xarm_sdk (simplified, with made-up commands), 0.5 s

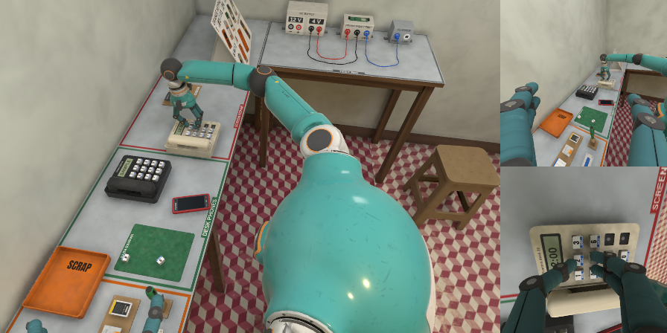R 567 -449 63, -13 -2 -99, -98 -14 13, 19, tips 0 -18 145, 12 17 146, -12 18 147. L 326 286 421, 57 -81 -17, -82 -55 -14, 126, tips 0 75 145, 12 -74 147, -12 -74 147. Base. Camera 103 334 879, 18 -61 -77, -96 -29 0
right.set_servo_cartesian([567.1, -448.5, 62.9, 172.6, -0.3, -81.8])
right.set_gripper_position(128)
right.move_thumb(0.0, -18.5, 145.2)
right.move_index(11.5, 17.2, 146.1)
right.move_middle(-11.5, 18.0, 146.6)
left.set_servo_cartesian([325.9, 285.9, 421.2, -140.0, -77.3, -95.5])
left.set_gripper_position(850)
left.move_thumb(0.0, 75.2, 145.4)
left.move_index(11.5, -74.1, 146.5)
left.move_middle(-11.5, -74.1, 146.5)
base.move(0.0, 0.0, 0.0)

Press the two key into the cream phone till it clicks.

right.set_servo_cartesian([556.4, -450.0, 53.5, 174.8, 0.0, -81.5])
right.set_gripper_position(135)
right.move_thumb(0.0, -18.8, 145.1)
right.move_index(11.5, 17.2, 146.2)
right.move_middle(-11.5, 17.5, 146.6)
left.set_servo_cartesian([326.0, 285.9, 421.2, -140.1, -77.3, -95.4])
base.move(-0.1, -0.2, 0.0)
